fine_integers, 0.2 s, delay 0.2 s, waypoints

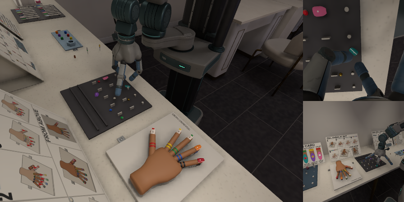R 435 -29 63, 0 1 -100, -45 89 1, 12, tips 0 -15 157, 124 0 138, 0 16 157, -124 0 138. Base. Camera 860 379 510, -60 -38 -70, -61 79 9
43455,-2911,6344,7340,-30542,-83,1219,0,-1540,15726,12391,0,13792,0,1579,15732,-12422,0,13795,0,0,0

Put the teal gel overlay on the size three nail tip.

43457,-2890,4992,7077,-30610,-67,1296,0,-1473,15738,12334,0,13842,0,1590,15736,-12434,0,13749,-4,0,6
